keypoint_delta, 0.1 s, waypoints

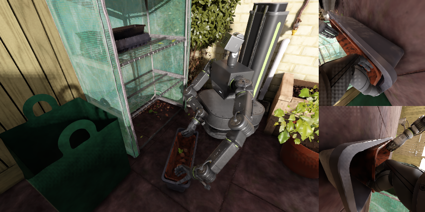R 148 834 816, -71 68 20, -16 12 -98, 0, tips 13 35 104, 17 47 105, 4 44 105, -10 39 102, -23 43 92. L 72 841 479, -80 58 -16, -7 -35 -93, 53, tips 10 -6 104, 18 -71 105, 3 -72 106, -10 -72 102, -24 -73 91. Camera 962, -2 57 82, 100 4 0

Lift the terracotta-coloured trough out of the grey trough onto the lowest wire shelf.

R502500506501502501501502501t497515493i499492497m500494497r500499499l500501500 L499501499502509517501497490t512493500i500500500m500500500r500500500l500500500
